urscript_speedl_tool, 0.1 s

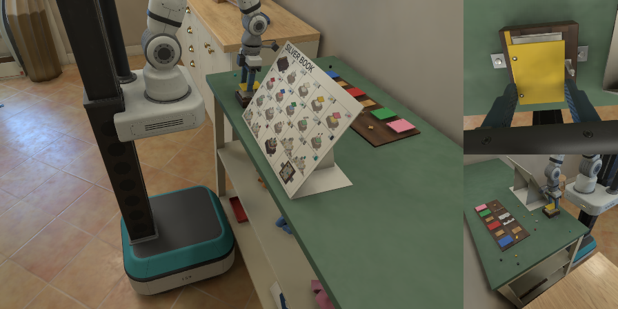R 53 584 1105, -10 99 -3, 31 0 -95, 55. Base. Camera 1506, 0 64 77, 100 1 0

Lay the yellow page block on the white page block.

speedl(in_tool([0.009, 0.003, 0.020, 0.00, 0.00, 0.00]), a=5)
rq_move(148)
set_base([0.000, 0.000, 0.00])
